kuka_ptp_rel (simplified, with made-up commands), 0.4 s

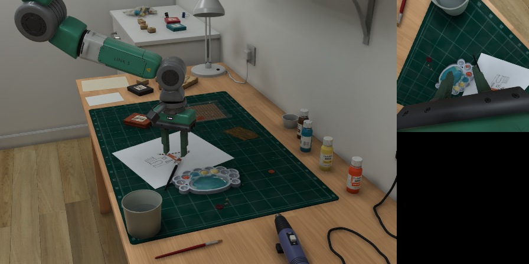R joints 53 -28 -29 95 -14 -70 -71, 225 12 150, 0 0 -100, -76 65 0, 42. Torso joints 519. Camera -75 -1116 775, 28 85 -44, 95 -32 -2

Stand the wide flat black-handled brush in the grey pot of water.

PTP_REL {A1 -2.50, A2 3.58, A3 -2.78, A4 -15.21, A5 -0.96, A6 10.88, A7 0.71}
